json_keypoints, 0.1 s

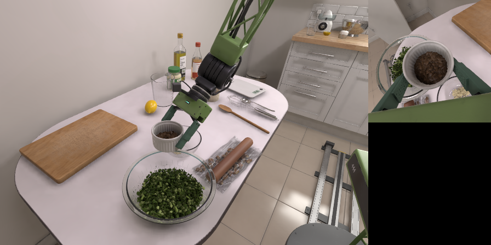R 754 182 157, 34 63 -70, 88 -48 0, 91. Base. Camera 530 618 545, 31 -76 -57, -92 -40 3
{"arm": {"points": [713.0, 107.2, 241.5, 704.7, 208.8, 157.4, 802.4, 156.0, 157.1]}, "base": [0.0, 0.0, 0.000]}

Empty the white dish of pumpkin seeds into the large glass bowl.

{"arm": {"points": [713.0, 107.0, 241.9, 708.9, 206.4, 157.8, 798.2, 158.1, 157.6]}}
